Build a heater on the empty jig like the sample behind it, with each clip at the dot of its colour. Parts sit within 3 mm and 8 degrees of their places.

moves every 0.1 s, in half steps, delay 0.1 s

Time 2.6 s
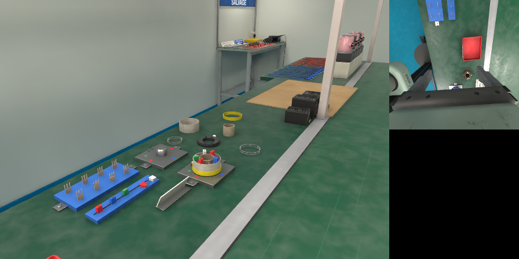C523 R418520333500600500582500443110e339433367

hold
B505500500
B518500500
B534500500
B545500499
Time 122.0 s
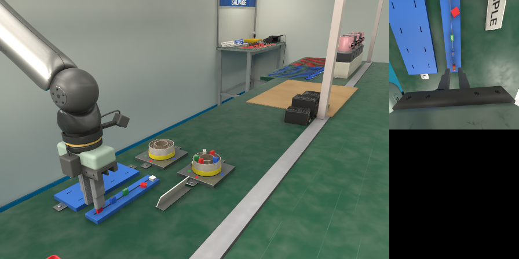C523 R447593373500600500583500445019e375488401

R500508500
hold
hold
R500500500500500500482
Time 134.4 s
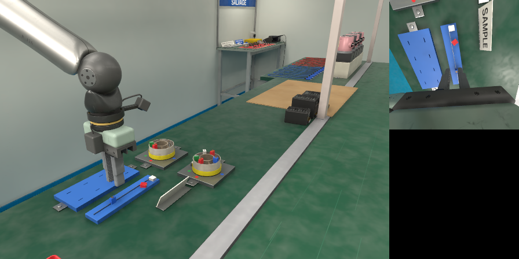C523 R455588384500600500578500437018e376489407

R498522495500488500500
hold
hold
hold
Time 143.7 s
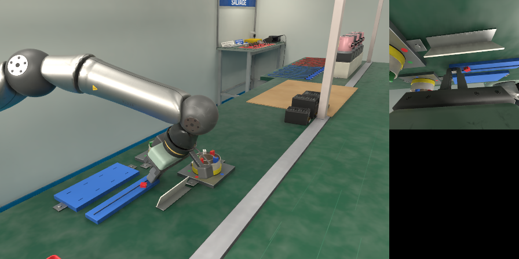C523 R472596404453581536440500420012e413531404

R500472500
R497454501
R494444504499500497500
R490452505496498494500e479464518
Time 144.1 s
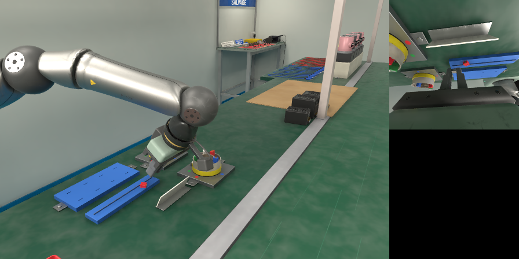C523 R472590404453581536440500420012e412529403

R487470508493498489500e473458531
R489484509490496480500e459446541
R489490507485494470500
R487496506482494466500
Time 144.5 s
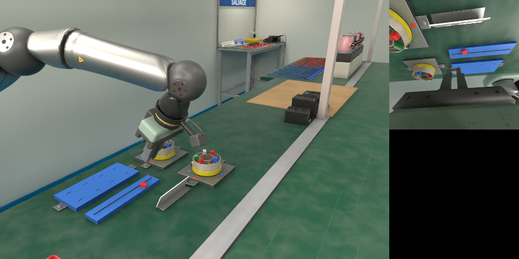C523 R469582405460587531441502419012e406519409

R487498508481496468500
R485500507481496468500
R484500509482494466500
R483500511484494467500
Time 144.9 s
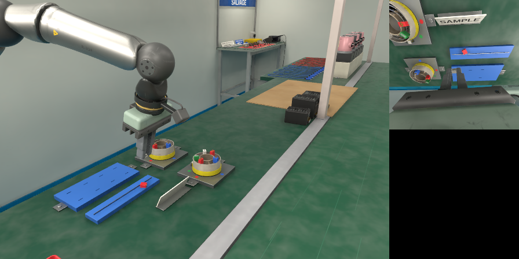C523 R466582407483597517445505416012e391505419

R483500511483494469500
R482500511481494468500
R483500511482494466500
R483498511482494466500
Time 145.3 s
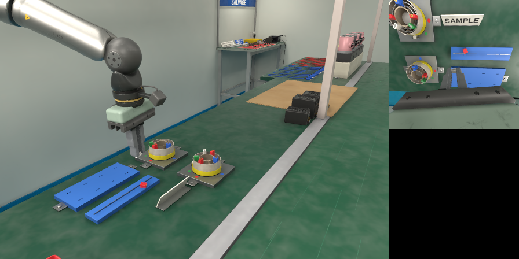C523 R462582410507600503451506413012e375494425

R483496511482496466500
R483496513482496466500
R483496511481494468500e435488524
R483496511481494468500
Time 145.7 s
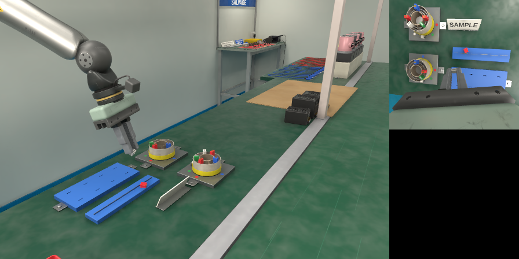C523 R459582412532594491456506411012e359487428

R483496511482496466500
R483498511482496466500
R485498512481494468500
R486500510483494469500
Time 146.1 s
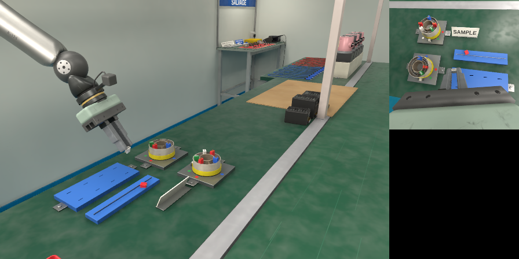C523 R455581415555581480461504408012e345487436

R486502510483494469500
R488508511486496472500
R489516509489498477500
R490536505
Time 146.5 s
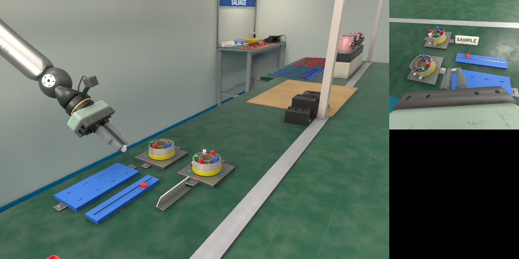C523 R452582417573564474465501406012e335495449

R492554506497500497500
R496552501
R497538501
R500520500
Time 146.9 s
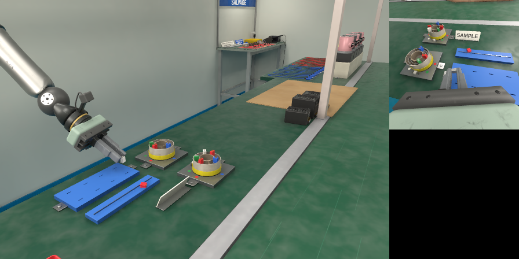C523 R450591418576558472466500406012e337502457

hold
hold
hold
R500506500
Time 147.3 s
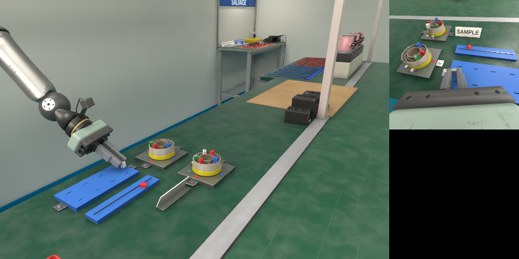C523 R450594418576559472466500406012e339503458

R498512499501500498500
hold
R500502500
hold
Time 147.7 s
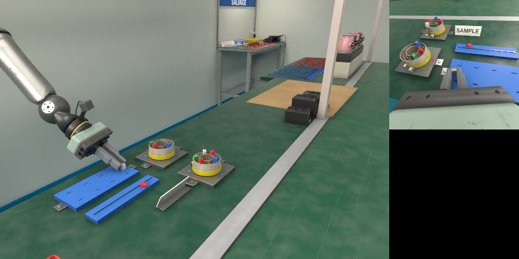C523 R450595418577558472466500406012e340503459

hold
R500500500500500500507
hold
hold
hold
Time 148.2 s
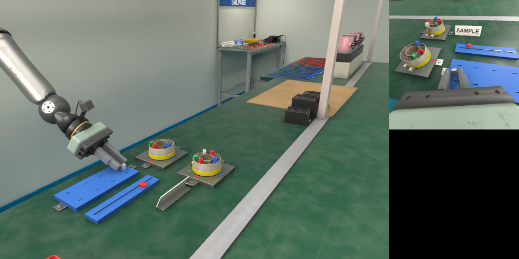C523 R450595418577558472466500406019e340503459

R500498500
R500486500504504501500
R500470500507510504500
R498464499511518506500
R499464497516524508500
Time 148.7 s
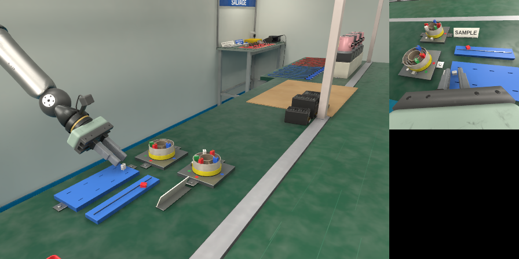C523 R450591418574561470461503408019e338502457

R501470498518528508500
R503478497518528508500
R502486501518528508500
R501492498520530509500
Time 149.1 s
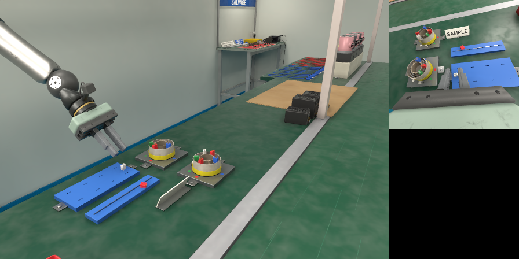C523 R450585418563569465442512420019e335502458

R500498500518528510500
R501498498518528510500
R501498498518528508500
R500500500518528508500
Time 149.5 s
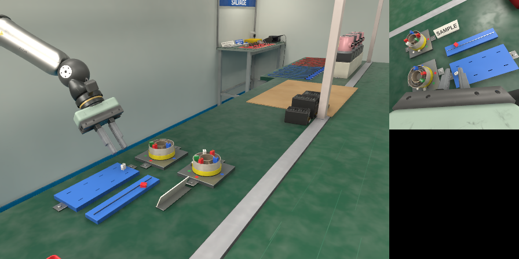C523 R450584417549579463425518437019e339505460

R500500500518528508500
R502500501520528509500
R502502501520528509500
R502502501518528510500
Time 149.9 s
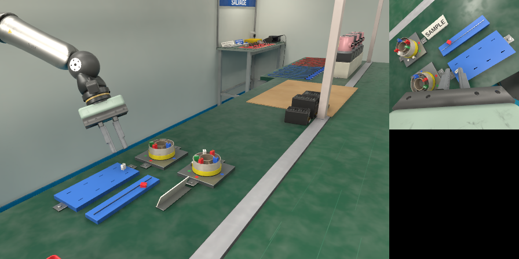C523 R450584417536587466412521458019e345506460

R501502503518528510500
R504504501518528508500
R502504501518528508500
R501504503520528509500
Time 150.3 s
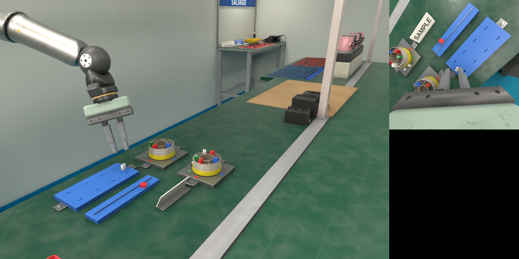C523 R451585418523593472404518481019e352507458

R501504504520528509500
R501506503518528508500
R501506504518528508500
R501508504520528511500
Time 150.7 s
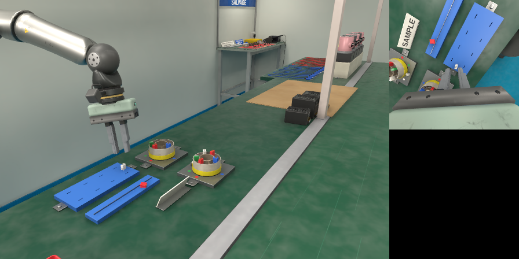C523 R451586418512598483401513505019e359507455

R503512503520528511500e536508489
R503518503518528508500
R502524505516524508500
R502524501513520506500
